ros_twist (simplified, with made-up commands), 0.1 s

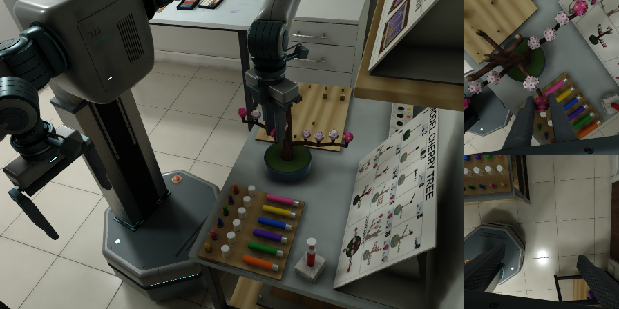R 381 -400 287, 0 0 -100, 0 -100 0, 128. L 586 31 223, 2 3 -100, 95 -30 1, 25. Camera 950 -577 868, -46 54 -71, 82 55 -11

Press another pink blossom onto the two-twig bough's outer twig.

right_twist: {linear: {x: 0.004, y: 0.000, z: -0.002}, angular: {x: 0.00, y: 0.00, z: 0.00}}
right_gripper: {position: 0.128}
left_twist: {linear: {x: 0.003, y: 0.003, z: 0.051}, angular: {x: 0.00, y: 0.00, z: 0.00}}
left_gripper: {position: 0.000}
